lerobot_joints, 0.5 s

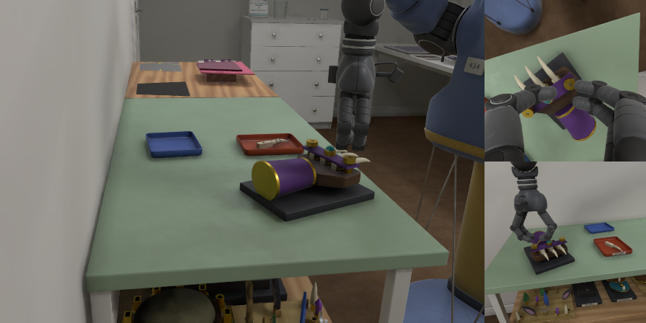R joints 124 11 -115 102 -65 28 130, 716 82 933, 1 2 -100, 64 77 2, 27, tips 0 -25 159, 15 24 160, -15 24 160. Torso joints 511. Camera 1366 749 1225, -49 -80 -34, -86 51 3
{"j1.pos": 124.1, "j2.pos": 11.0, "j3.pos": -115.0, "j4.pos": 101.7, "j5.pos": -64.7, "j6.pos": 28.3, "j7.pos": 130.1, "grip.pos": 18, "thumb_x.pos": 0.0, "thumb_y.pos": -25.4, "thumb_z.pos": 159.1, "index_x.pos": 15.2, "index_y.pos": 24.0, "index_z.pos": 160.2, "middle_x.pos": -15.2, "middle_y.pos": 23.7, "middle_z.pos": 160.0, "t1.pos": 510.6}

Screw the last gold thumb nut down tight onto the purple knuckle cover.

{"j1.pos": 128.3, "j2.pos": 11.4, "j3.pos": -120.9, "j4.pos": 103.1, "j5.pos": -58.7, "j6.pos": 31.8, "j7.pos": 87.5, "grip.pos": 17, "thumb_x.pos": 0.0, "thumb_y.pos": -25.1, "thumb_z.pos": 159.0, "index_x.pos": 15.2, "index_y.pos": 23.9, "index_z.pos": 160.2, "middle_x.pos": -15.2, "middle_y.pos": 23.6, "middle_z.pos": 160.1, "t1.pos": 510.8}
